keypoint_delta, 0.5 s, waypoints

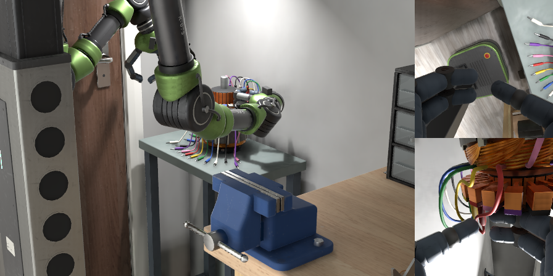R 107 501 1892, -41 -2 91, -91 0 -41, 10, tips 0 -14 129, 12 13 130, -12 13 130. L -179 463 1876, -19 98 -4, 97 19 13, 13, tips 0 16 130, 12 -14 131, -12 -14 131. Base. Camera 672, 0 32 95, 100 1 0

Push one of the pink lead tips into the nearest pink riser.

R504500492504500502496500498t500497500i500501500m500502500 L500500500504501501496499500t500500500i500500500m500500500 B500500500
